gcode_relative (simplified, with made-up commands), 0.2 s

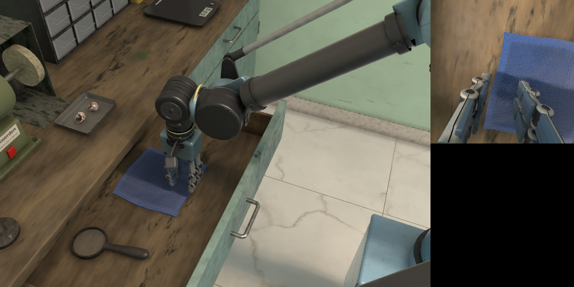R 172 668 55, 0 -1 -100, 2 100 -1, 40. Camera -425 324 868, 64 28 -71, 40 -92 0

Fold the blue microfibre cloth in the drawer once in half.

G91 G1 X0.9 Y0.2 Z-14.8 A0.0 B0.0 C0.0 S40.6
